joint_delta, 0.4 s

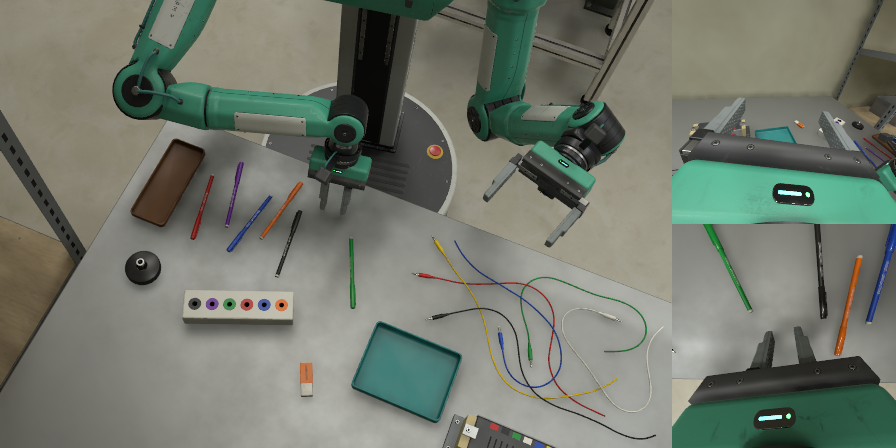R joints 57 19 -91 116 -144 96 96, 445 10 855, 35 -1 -93, -2 -100 0, 30. L joints 10 4 32 133 63 -79 145, 535 325 1136, 87 -48 -7, -49 -87 -4, 110. Torso joints 693. Camera 1155 125 2266, -43 -6 -90, -22 97 4

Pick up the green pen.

R516488504472517474451500
